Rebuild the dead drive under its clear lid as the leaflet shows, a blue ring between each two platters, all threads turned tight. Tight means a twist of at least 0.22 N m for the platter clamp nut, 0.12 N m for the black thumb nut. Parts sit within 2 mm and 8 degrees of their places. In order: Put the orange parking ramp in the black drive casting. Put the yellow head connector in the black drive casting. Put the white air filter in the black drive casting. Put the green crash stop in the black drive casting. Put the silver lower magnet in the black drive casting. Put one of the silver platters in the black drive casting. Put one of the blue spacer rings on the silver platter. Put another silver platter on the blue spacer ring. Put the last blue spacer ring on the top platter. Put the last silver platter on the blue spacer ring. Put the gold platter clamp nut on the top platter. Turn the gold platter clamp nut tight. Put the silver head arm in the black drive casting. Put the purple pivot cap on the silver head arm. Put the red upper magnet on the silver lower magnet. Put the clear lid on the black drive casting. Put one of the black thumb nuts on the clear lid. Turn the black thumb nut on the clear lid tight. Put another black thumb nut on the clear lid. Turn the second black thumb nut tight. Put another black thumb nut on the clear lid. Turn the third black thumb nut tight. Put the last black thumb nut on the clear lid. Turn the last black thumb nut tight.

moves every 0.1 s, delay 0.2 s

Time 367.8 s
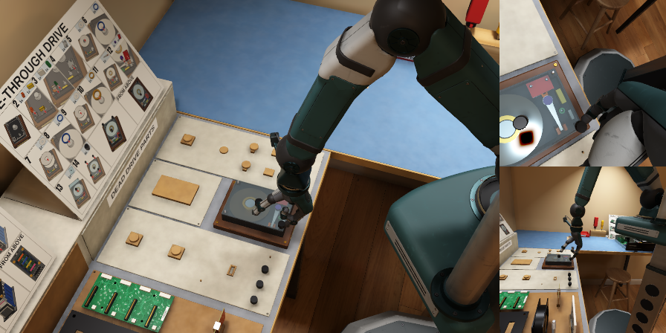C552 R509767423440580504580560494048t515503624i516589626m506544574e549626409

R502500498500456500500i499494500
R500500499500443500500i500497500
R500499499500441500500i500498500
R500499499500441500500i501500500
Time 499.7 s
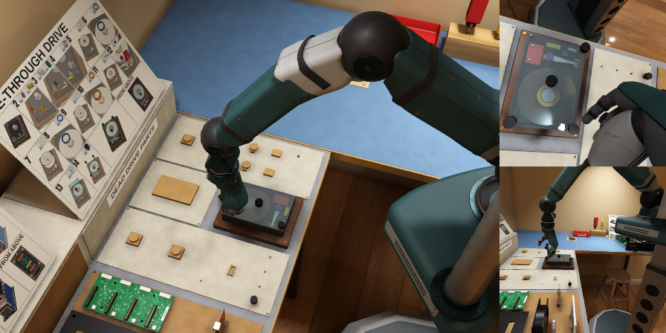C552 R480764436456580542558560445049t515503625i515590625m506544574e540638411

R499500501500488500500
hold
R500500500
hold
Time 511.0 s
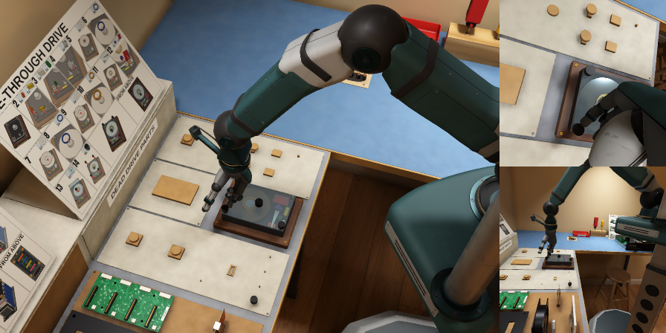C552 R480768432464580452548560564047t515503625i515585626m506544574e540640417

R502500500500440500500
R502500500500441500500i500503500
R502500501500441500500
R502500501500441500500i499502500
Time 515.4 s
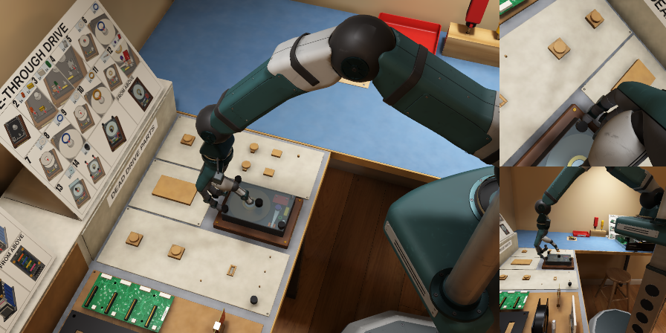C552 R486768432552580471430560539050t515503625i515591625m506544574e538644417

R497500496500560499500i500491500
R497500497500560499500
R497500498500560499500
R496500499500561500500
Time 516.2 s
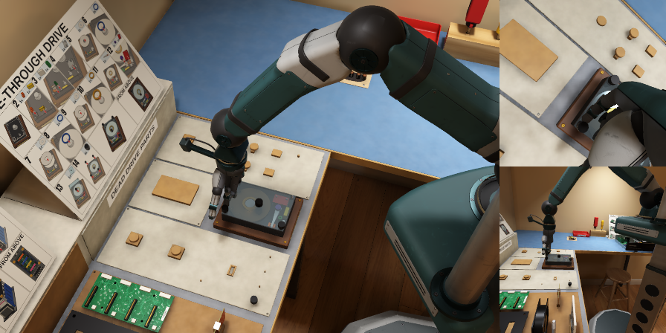C552 R478768430465580451546560565050t515503625i515591625m506544574e540640415

R496500503500561500500i499490501
R497500503500557500500
R501500502500537500500i500490501
R505500500500512500500
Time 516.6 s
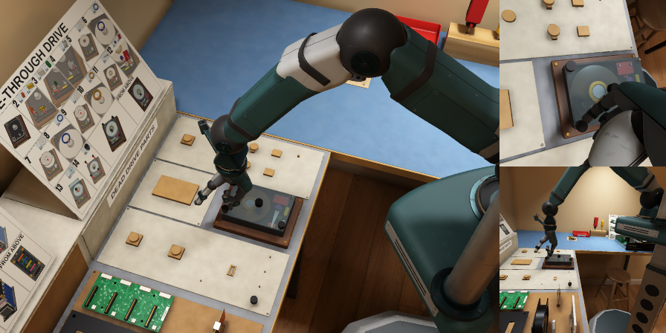C552 R477768434440580493580560509050t515503625i515591625m506544574e539641413

R505500499500480501500
R502500499500456501500i500494500
R501500500500443500500
R500500499500441500500i501498500
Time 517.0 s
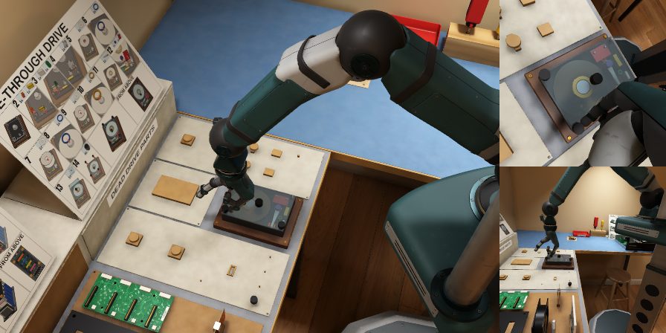C552 R478768433440580494580560508047t515503625i514585626m506544574e540639414

R500500499500440500500i501499500
R501500499500440501500i501501499
R501500499500440501500i501501499
R502500499500440500500i501502500
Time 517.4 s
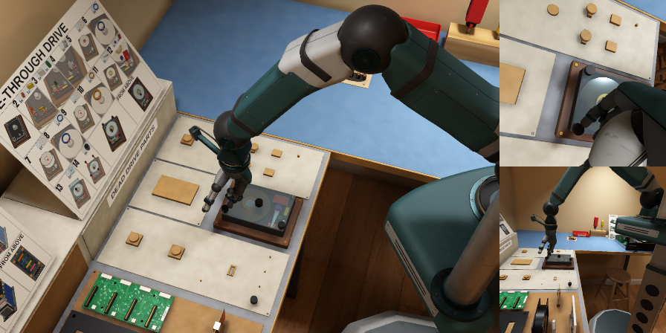C552 R480768432464580452548560564047t515503625i514585626m506544574e540641417

R502500500500441500500i501502500
R502500500500441500500i500503500
R502500501500440500500i500503500
R502500501500440500500
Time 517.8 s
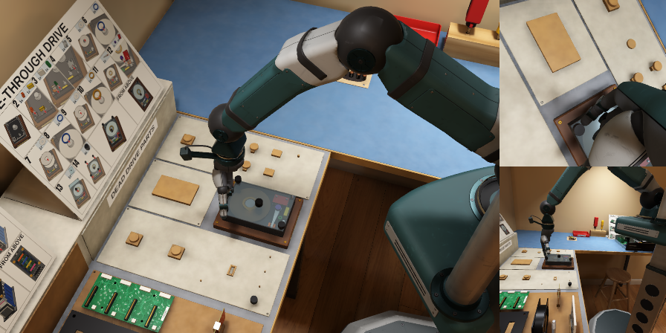C552 R482768431512580441483560578048t515503625i516587625m506544574e539643418

R501500501500441500500
R501499501500441500500
R501500501500441500500
R501500501500441500500
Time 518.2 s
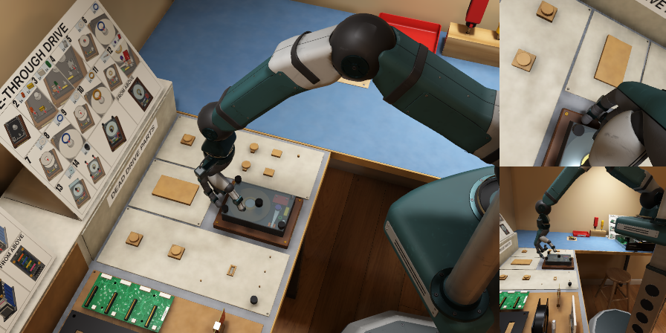C552 R484768433552580470431560539049t515503625i515590625m506544574e537646418

R500500501500441500500
R500499502500440500500
R500500502500440500500
R499500501500441500500
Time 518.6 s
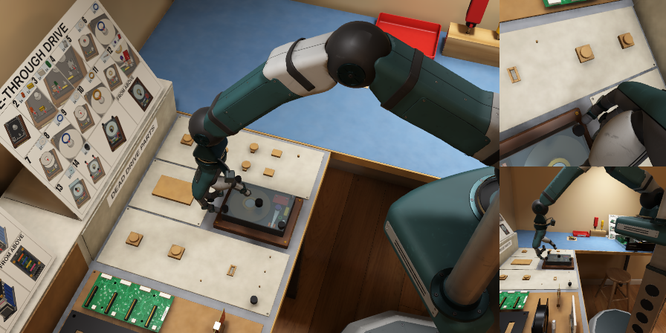C552 R484768435557580519424560474049t515503625i515590625m506544574e536647415

R499500501500441500500
R499499501500441500500
R499500501500440500500
R499500500500441500500
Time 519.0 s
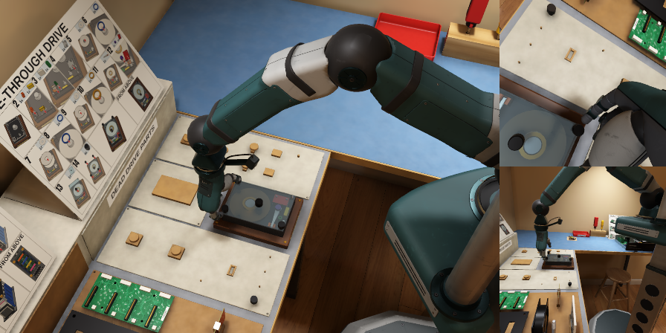C552 R483768437523580556469560426049t515503625i515590625m506544574e536645412

R498500500500441500500
R498500500500440500500
R499500499500440499500
R499499499500444500500
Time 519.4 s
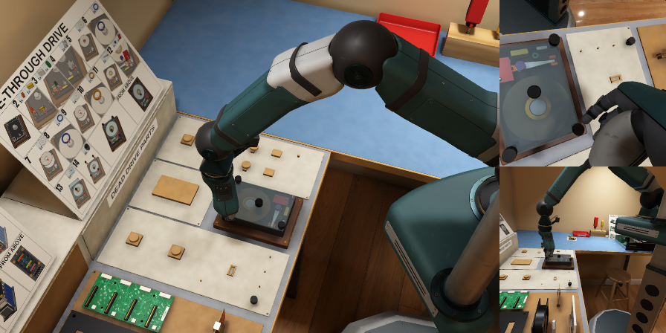C552 R480768437474580554534560428049t515503625i515590625m506544574e537642411

R500499499500464500500
R500500500500486500500
hold
hold
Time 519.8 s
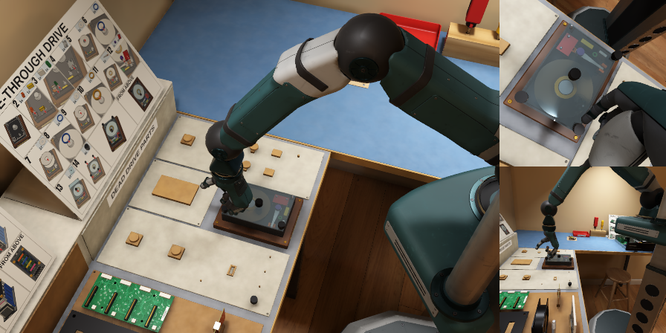C552 R479768436447580528570560463049t515503625i515590625m506544574e539640412

R496500502
R493499504500504500500
R496500505500524500500
R500500505500545500500
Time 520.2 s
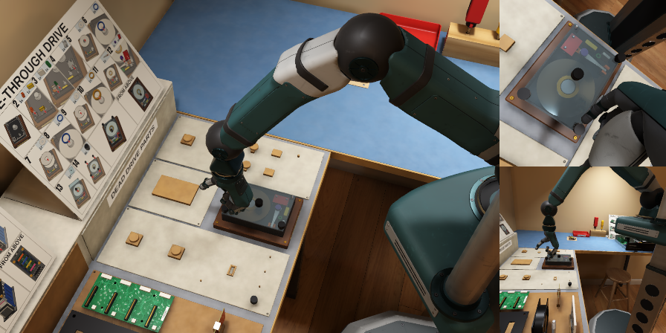C552 R478768436447580528570560463049t515503625i515591625m506544574e538641412

R503500504500557500500
R504500504500560500500i499496501
R504500503501561501500
R505500502501560501500i498494501
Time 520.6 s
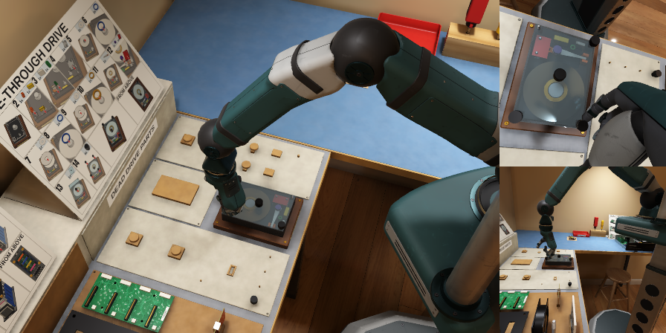C552 R480768439474580554536560428051t515503625i516593625m506544574e537644413

R505500500500560501500i499493500
R505500499500561500500
R505500498500561500500i499493500
R505500498500561501500i499493500
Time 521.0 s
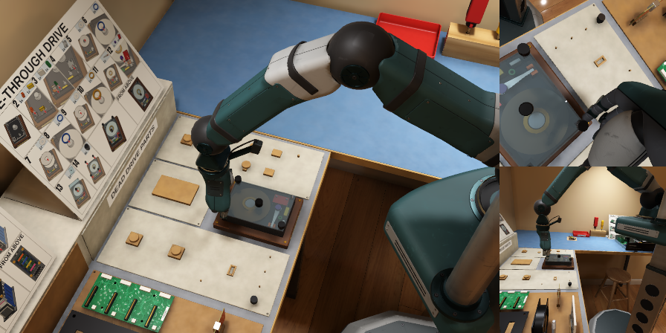C552 R484768439522580556471560426050t515503625i515593625m506544574e536646414

R504500497500560501500
R504500496500560500500i500492501
R503500495500561500500
R502500495500561500500i500491501
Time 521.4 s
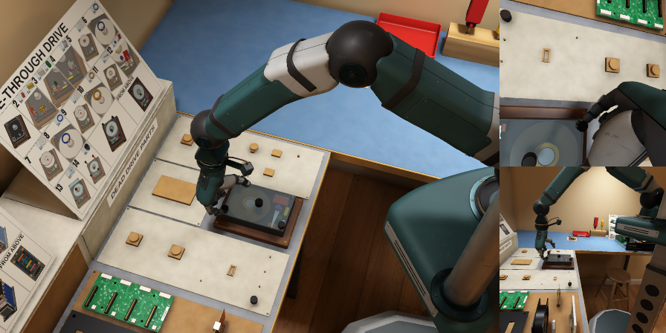C552 R486768436556580521425560473050t515503625i515592625m506544574e537646416

R501500495500561500500
R500500495500560500500
R499500495500561500500
R498500495500560500500i500491500
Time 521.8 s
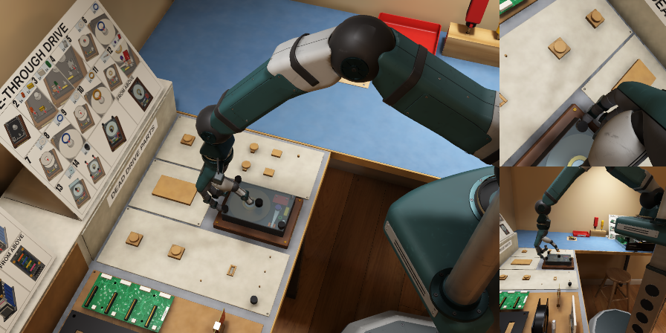C552 R486768432553580471430560538050t515503625i515592625m506544574e538644417

R497500496500560499500
R496500497499560499500i500490500
R496499498500561499500
R496499499500560500500i500490501
